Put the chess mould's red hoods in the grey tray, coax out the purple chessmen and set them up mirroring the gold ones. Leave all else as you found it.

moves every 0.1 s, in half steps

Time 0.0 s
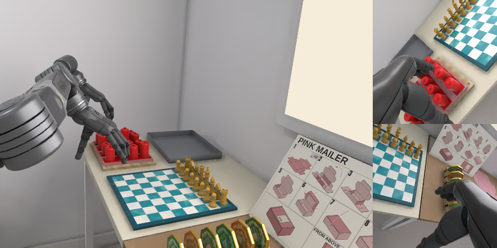C516 R450585452500600500599500512096t515488623i521606624m504606625r487607622l472604602e439543371 L417592556500600500401500488096t515512623i521394624m504394625r487393622l472396602e337595563

R500498498 L500498498
E491502
E468509
E436518
R497498497 E402527
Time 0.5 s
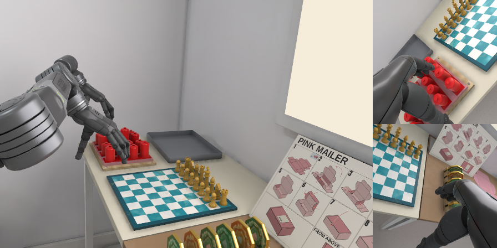C516 R450585452500600500599500512096t515488623i521606624m504606625r487607622l472604602e439543371 L418592557500600500401500488096t515512623i521394624m504394625r487393622l472396602e337595563

E377533
E362537
E362538
L497496497 E375534
E402527
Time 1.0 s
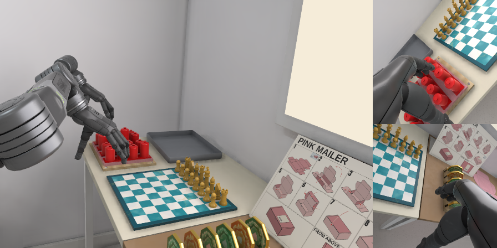C516 R450585452500600500599500512096t515488623i521606624m504606625r487607622l472604602e439543371 L417592556500600500401500488096t515512623i521394624m504394625r487393622l472396602e337595563

E438517
hold
hold
hold
hold
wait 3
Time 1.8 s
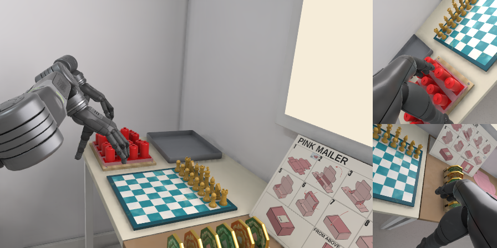C516 R450585452500600500599500512096t515488623i521606624m504606625r487607622l472604602e439543371 L417592556500600500401500488096t515512623i521394624m504394625r487393622l472396602e337595563

R499492497 L499492497
R496480499e495484502 L496482499e503492499
R496468499501500498500e489470502 L496468499501500498500e503482499
R494456498e487462501 L497456497e503470499
R495452496e485458499 L497450497e502458501
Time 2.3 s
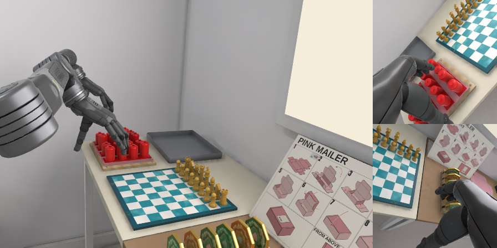C516 R449578452501600500599499512096t515488623i521606624m504606625r487607622l472604602e437538370 L417584556501600500401501488096t515512623i521394624m504394625r487393622l472396602e338591563

R499446497e485452501 L499444497e500450500
R500452496e485454501 L499450497e496452500
R501458498e487458501 L499458497e494458498
R501462498e489460500 L499460497e493460497
R498456499e489454502 L501454498e494454498
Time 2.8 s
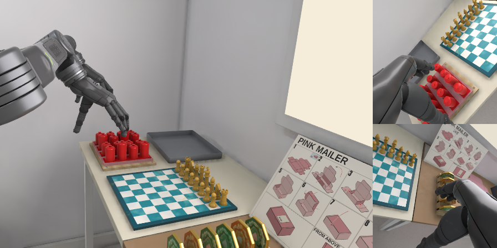C516 R449566452500600500599500512096t515488623i521606624m504606625r487607622l472604602e433526370 L417572556501600500401501488096t515512623i521394624m504394625r487393622l472396602e337578563

R499452497e487452501 L501452498e494452500
R501458498e489456500 L499456497e494456500
R501460496e491460501 L499458497e496458499
R501458498e491458501 L501456498e496458499
R501456498e493456502 L501456498e498456499
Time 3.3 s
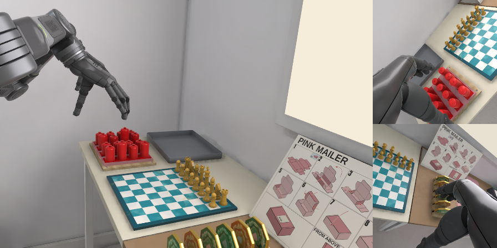C516 R449555452500600500599500512096t515488623i521606624m504606625r487607622l472604602e431514369 L417561557501600500401501488096t515512623i521394624m504394625r487393622l472396602e336566563

R501458498e493456502 L501456498e498458499
R501458498e495458502 L501460496e498460499
R499456497e495458502 L501456496e500458500
R499458497e495460502 L501456498e501460498
R501462496e497460503 L501458498e501462498
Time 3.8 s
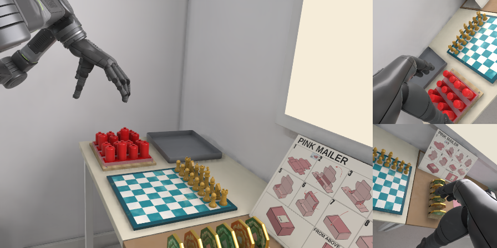C516 R450544452500600500599500512096t515488623i521606624m504606625r487607622l472604602e429503369 L417550557501600500401501488096t515512623i521394624m504394625r487393622l472396602e336554563

R501462496e497460503 L501462498e503466497
R501466498e499462504 L501464498e503472497
R501476498e501472503 L499476497e506482496
Re501484503 L499486497e506494496
L500496496499500502500e507500498
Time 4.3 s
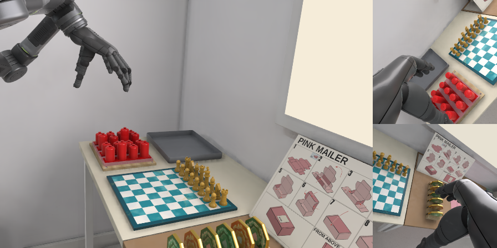C516 R450538452500600500599500512096t515488623i521606624m504606625r487607622l472604602e429495369 L417544557501600500401501488096t515512623i521394624m504394625r487393622l472396602e336548562

R499498497499500502500
hold
hold
hold
B502502501
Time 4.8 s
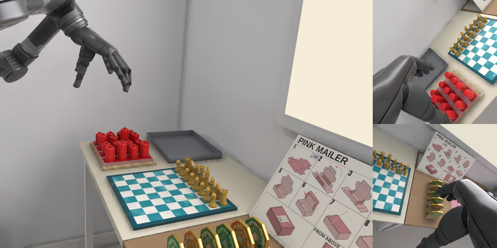C516 R450538452500600500599501512096t515488623i521606624m504606625r487607622l472604602e429495369 L417544556500600500401500488096t515512623i521394624m504394625r487393622l472396602e337548562

B507508505
B514515509
R504500506500500500500 L504502506500500500500 B521523514
B527529518
B533535521
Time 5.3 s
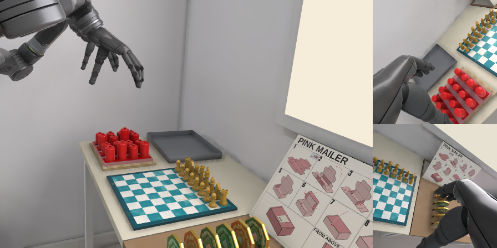C516 R457538469500600500599500517096t515488623i521606624m504606625r487607622l472604602e438495383 L419544572500600500401500483096t515512623i521394624m504394625r487393622l472396602e339548572

B538541524
B541545527
R501498498 B543548529
B545550530
L499496497 B546552530
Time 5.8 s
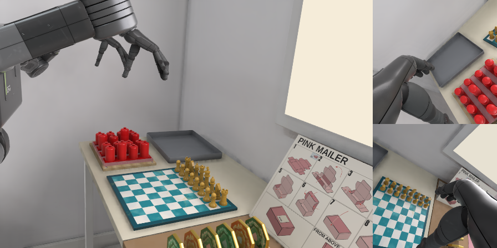C516 R471538510500600500596500527096t515488623i521606624m504606625r487607622l472604602e460495420 L423544608500600500404500473096t515512623i521394624m504394625r487393622l472396602e342548598

B546552531
B545550530
B543547529
B540544526
B537541524
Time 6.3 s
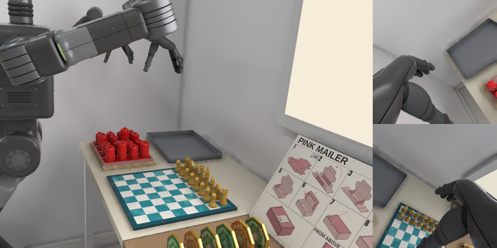C516 R481538552500600500593500537096t515488623i521606624m504606625r487607622l472604602e480495462 L423544644500600500407500463096t515512623i521394624m504394625r487393622l472396602e343548626

B532535521
B526529518
B520522514
B514515509
B507508504
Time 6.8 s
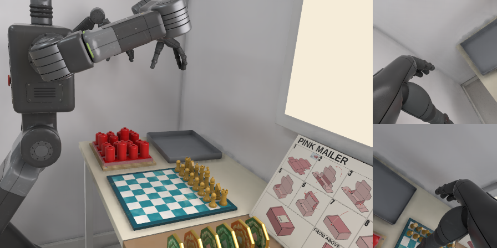C516 R483538573500600500591500542096t515488623i521606624m504606625r487607622l472604602e489495486 L420544662500600500409500458096t515512623i521394624m504394625r487393622l472396602e342548642

hold
hold
hold
hold
hold
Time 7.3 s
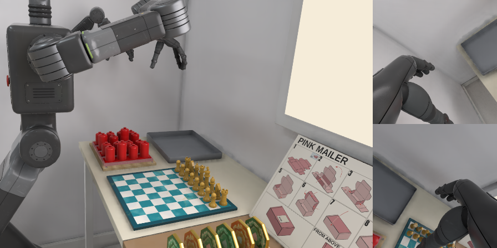C516 R483538572500600500591500542096t515488623i521606624m504606625r487607622l472604602e489495487 L420544662500600500409500458096t515512623i521394624m504394625r487393622l472396602e342548643

hold
hold
hold
hold
hold
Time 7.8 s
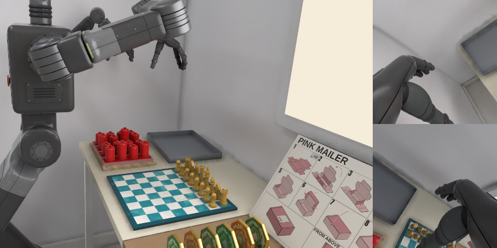C516 R483538572500600500591500542096t515488623i521606624m504606625r487607622l472604602e489495487 L420544662500600500409500458096t515512623i521394624m504394625r487393622l472396602e342548643

hold
Lr500503501
Li501500500m501500500r500525500l501510505
Li502500500m502500500r501555484l504540505
Li502500500r502557458l507562483
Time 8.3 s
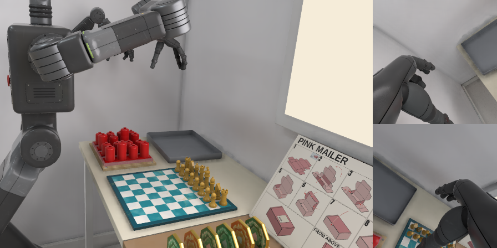C516 R483538573500600500591500542096t515488623i521606624m504606625r487607622l472604602e489495487 L420544662500600500409500458096t515512623i523395624m505394625r488438613l475426609e342548643

Lr502535448l506550456
Lr501511464l503521457
Lr501501485l500501478
Ll500499495
R504498488 L501500496500502500500t500497501i500506501m500503500l500500496
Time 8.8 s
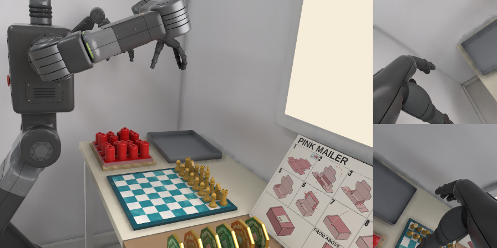C516 R483538573500600500591500542096t515488623i521606624m504606625r487607622l472604602e489495487 L420544662500600500409500458096t515512623i523395624m506394625r490460567l479461563e342548643

R518498455 L504508482500508500500t500491501i500512501m500509500
R534498422501500498500 L508520468500514500500t500488501i501514501m500512500
R542498403 L513536452501522498500t500488500i501512500m500512500
R543498401 L516550441501528498500t500489500i500511500m500512500
R542498403 L517560434498532499500t500487500i500511500m500512500
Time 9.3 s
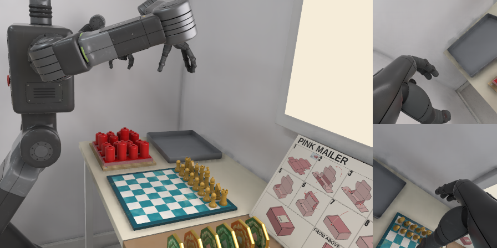C516 R493538552501600501591499542096t515488623i521606624m504606625r487607622l472604602e492498467 L424553652501600500403501475065t515495624i524416626m506412625r490460566l478461560e343556640

R541498407500500497500 L518566432498536499500t500487500i500504500m500512500
R541500407 L519570431498538499500t500495500i500505500m500505500
R541500407 L519568428498536499500t500497500m500505500
R542498403500500500500 L520568427500536497500t500498500i500502500m500502500
R542498403 L520568427500536497500t501485498i499507499m500508498r500500497l501499498
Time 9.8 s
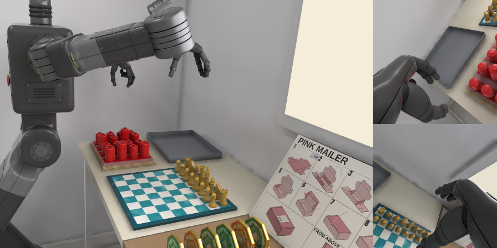C516 R504538527502600501591498542096t515488623i521606624m504606625r487607622l472604602e490504441 L429572633502600499400502509047t515484624i524422626m506422625r490460566l479461560e343570633

R543498404501500498500 L519570428500538497500t500499500i500502500m500501500r500500499l500499500
R543500407 L519568428498538499500i500499500
R542500406e456526417 L519568428498536499500t499506501r500500501l500500501
R542498406e453526421 L520568429500536497500
R542498406500500497500e451526430 L520568429500536497500
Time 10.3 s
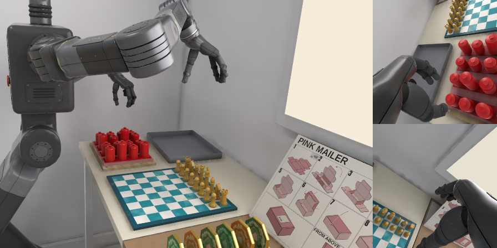C516 R515538503503600502591496542096t515488623i521606624m504606625r487607622l472604602e480512418 L434591614503600498409504541046t515484625i524423625m506423625r490460566l479461560e344579627

R541500407 L519568431500536497500
R542498408 L519562438501532498500
R539500416 L515556448500528500500
R523500449 L510548465498520499500
R507498485 L506538479498512499500
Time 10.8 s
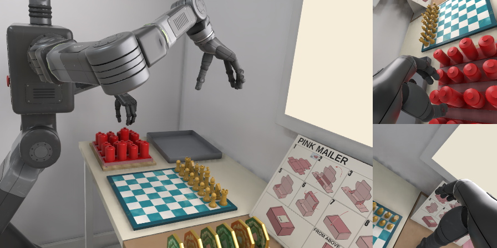C516 R524538483504600502590496542096t515488623i521606624m504606625r487607622l472604602e469518405 L438606601503600497422504562046t515484625i524423625m506423625r490460566l479461560e348585623

L501522493
L500506500
R500498503
R500498500501500498500
hold
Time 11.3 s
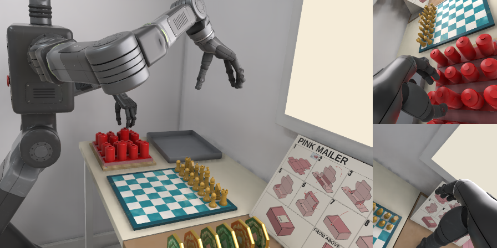C516 R524538484504600502590495542096t515488623i521606624m504606625r487607622l472604602e469518405 L438608600503600497423505563046t515484625i524423625m506423625r490460566l479461560e347586622

R500500500
hold
hold
R500498503
R500498503 L500498503
R500498503
R500498503
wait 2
